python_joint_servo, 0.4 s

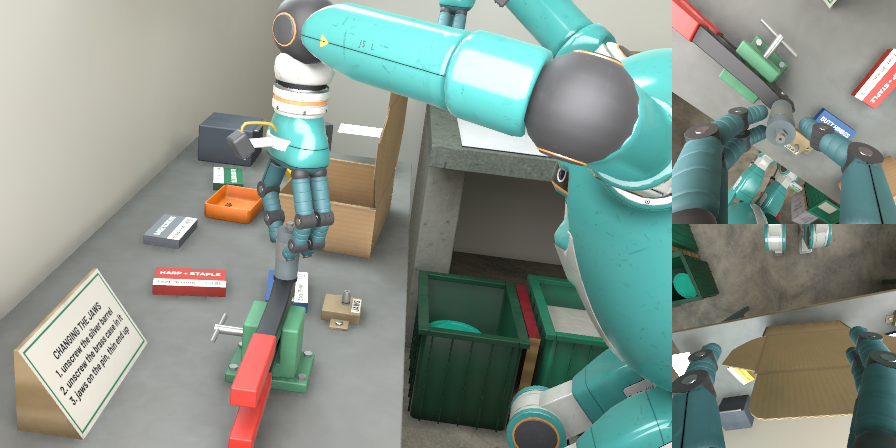R joints 153 63 -74 113 129 -99 -2, 364 -76 279, 0 0 -100, 0 100 0, 126, tips 0 -75 146, 12 74 147, -12 74 147. L joints 135 103 -94 105 106 -92 167, 475 406 138, 1 0 -100, 73 -68 0, 31, tips 0 24 145, 12 -24 146, -12 -23 146. Torso joints 319. Base. Camera 261 1222 480, 18 -92 -35, -97 -23 10
right.servo_j([2.663, 1.093, -1.296, 1.968, 2.256, -1.729, -0.030])
right.gripper.move(0.126)
right.move_thumb(0.000, -0.075, 0.146)
right.move_index(0.012, 0.074, 0.147)
right.move_middle(-0.012, 0.074, 0.147)
left.servo_j([2.351, 1.796, -1.648, 1.826, 1.856, -1.600, 2.908])
left.gripper.move(0.031)
left.move_thumb(0.000, 0.024, 0.145)
left.move_index(0.012, -0.024, 0.146)
left.move_middle(-0.012, -0.023, 0.146)
torso.move(0.319)
base.move(0.000, 0.000, 0.000)

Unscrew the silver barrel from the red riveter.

right.servo_j([2.660, 1.093, -1.297, 1.969, 2.255, -1.726, -0.031])
left.servo_j([2.560, 1.788, -1.891, 1.822, 1.864, -1.566, 3.004])
left.gripper.move(0.032)
left.move_thumb(0.000, 0.024, 0.146)
left.move_middle(-0.012, -0.024, 0.146)
torso.move(0.320)
